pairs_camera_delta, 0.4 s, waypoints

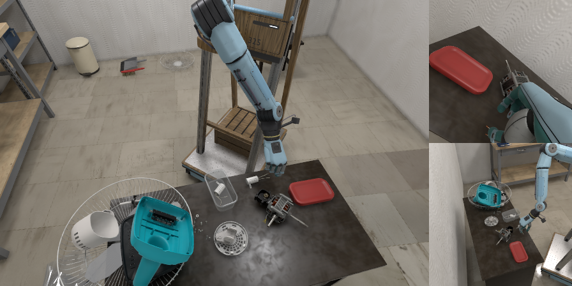R 242 105 953, 1 67 74, 22 72 -65, 17, tips 15 24 124, 15 70 125, 6 44 74, -10 40 66, -21 39 59. Camera 854, -1 -67 -74

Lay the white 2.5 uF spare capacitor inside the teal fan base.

position x=-75 y=+21 z=+8 rotation rx=+0.1 ry=-2.6 rz=-2.8 grip=+6 thumb thumb_x=+0 thumb_y=-4 thumb_z=+0 index index_x=+0 index_y=+3 index_z=+0 middle middle_x=+0 middle_y=+0 middle_z=+0 ring ring_x=+0 ring_y=+0 ring_z=+0 little little_x=+0 little_y=+0 little_z=-1
